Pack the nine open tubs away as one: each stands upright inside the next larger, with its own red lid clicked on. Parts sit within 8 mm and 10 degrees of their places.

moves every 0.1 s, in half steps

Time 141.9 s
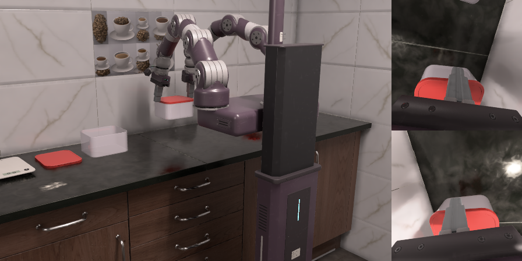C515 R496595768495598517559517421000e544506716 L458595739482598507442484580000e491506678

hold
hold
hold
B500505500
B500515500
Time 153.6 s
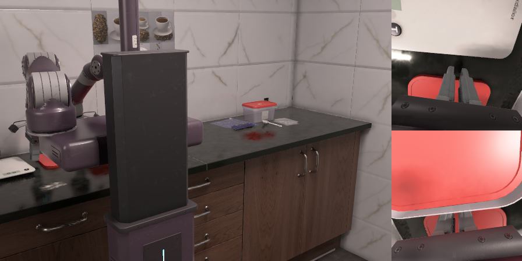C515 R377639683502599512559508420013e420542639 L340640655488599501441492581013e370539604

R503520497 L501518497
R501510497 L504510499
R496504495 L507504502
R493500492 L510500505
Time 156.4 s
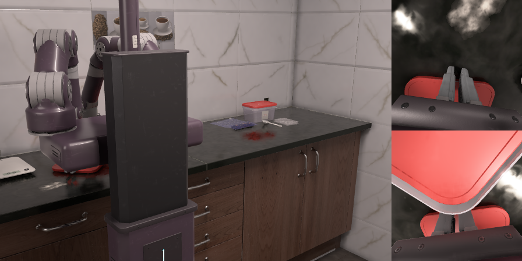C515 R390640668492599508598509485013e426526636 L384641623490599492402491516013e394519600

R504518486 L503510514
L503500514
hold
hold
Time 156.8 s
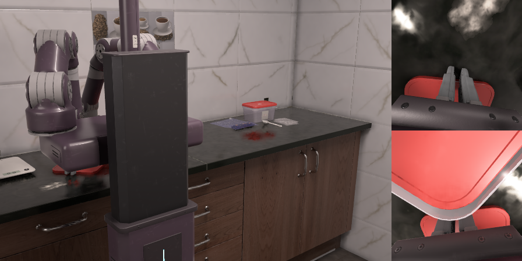C515 R390641668492599509598509485013e426527636 L384642623490599493402491515013e394520600

R502502493499500498500 L500498506502500499500
R502500499502500499500 L500498500500500500500
R503496503 L499496496
R503492508 L499492490
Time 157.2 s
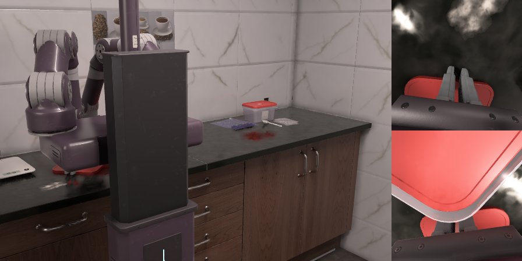C515 R391641669493599510599509485013e426528636 L384642623490599492402491515013e394520600

R503480503500502500500 L496480489500502500500
R503466497500506500500 L493466492500506500500
R502460489499514498500 L480460492502514499500
R503462484497522499500 L469464490502522499500
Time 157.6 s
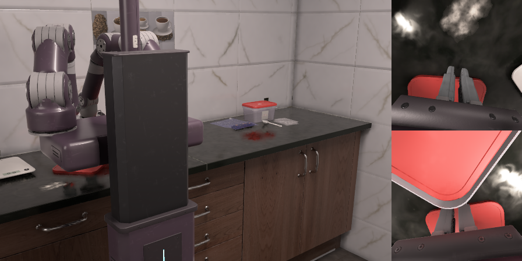C515 R391635668494599510597508478013e427523635 L381635621490599494403491522013e393515598

R503470480498528501500 L456470488500528500500
R504478475498532501500 L449478488500532500500
R503486471498536501500 L445486490502536499500
R504490469498536501500 L446490491502536499500
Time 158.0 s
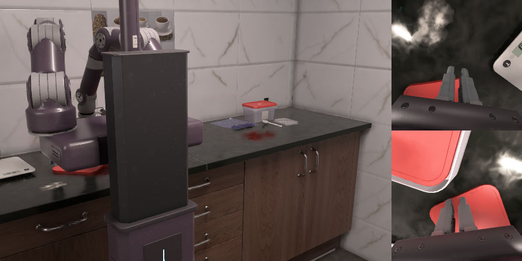C515 R392631664495599510590509458013e427518632 L372631619490599497410492542013e386510594

R503494467498536501500 L446492491503536501500
R504496464498536501500 L447494493501536502500
R502496463498536501500 L448496497500536500500
R501496461496534501500 L451496500502536499500
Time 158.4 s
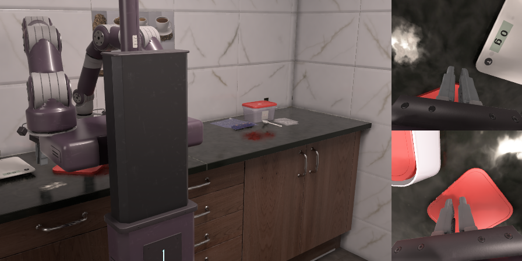C515 R392630656497599510574509433013e426516628 L359631618490600501426492567013e378509592

R500496464498530501500 L458496500502532499500
R501498468498526501500 L464496500502526499500
R501498474498522501500 L473498501501522502500
R500496481498516501500 L481498500501516502500
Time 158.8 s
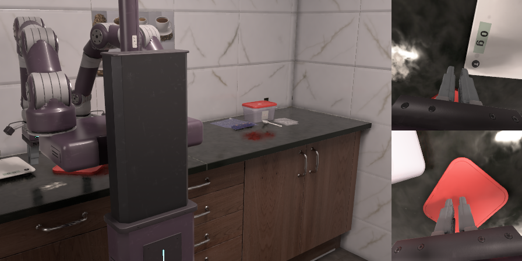C515 R392630650499600510561509421013e425514624 L352630619491600504440492579013e372509591

hold
R502500495500502500500 L499498498500502500500
L502498499
R502498499
hold
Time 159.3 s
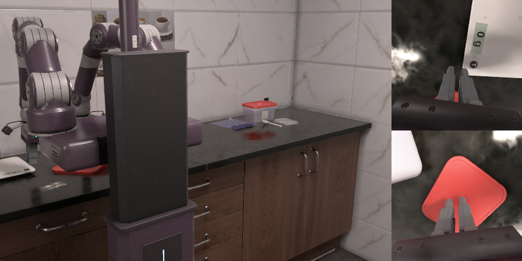C515 R392630649499600509559508420013e425514623 L351630619491600504441492581013e371510591

hold
B500496500
B500485501
B500470501
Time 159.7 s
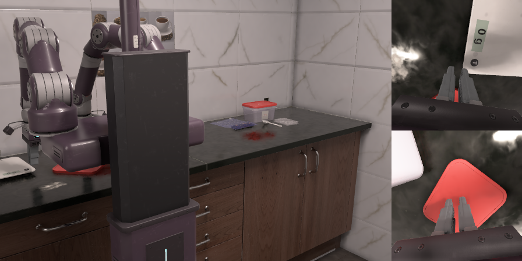C515 R394630651499600510559508420013e427514625 L353630620492600504441492580013e373510592

B500456501
B501447501
B501443502
B500445502
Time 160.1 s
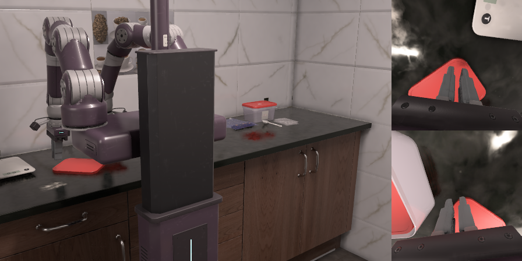C515 R413630665499600509559508420013e443514637 L373630635491600504441492580013e389510604

B500453501
B500466501
B500481501
hold
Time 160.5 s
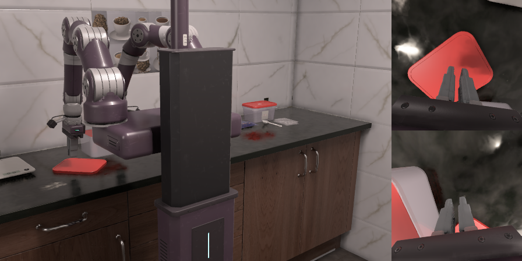C515 R423630672498600509560508420013e455514646 L382630642491600503441492580013e401510613

hold
hold
hold
hold
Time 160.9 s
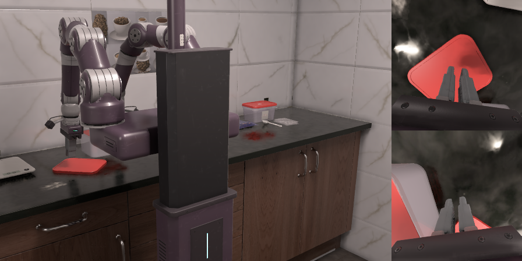C515 R421630671499600509560508420013e455514646 L381630641491600504441492580013e401510613

R504492494500506500500 L499490503500506500500
R502484487500512500500 L488484502500512500500
R500486477501518502500 L479486501502518499500
R499492468499522503500 L474492505502524499500
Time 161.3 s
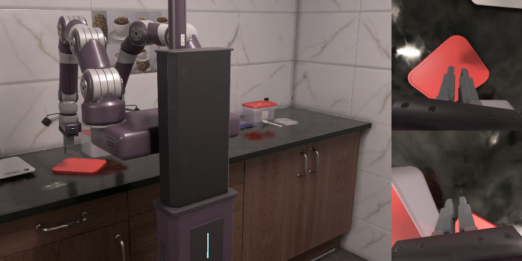C515 R422628669499600510553509416013e456512644 L379628642492600505447492584013e400508612

R499496462498528501500 L469496509501530497500
R497498461498532501500 L466498512499532498500
R495502457499536503500 L467502514500534500500
R494506453499536503500 L469504515502536499500
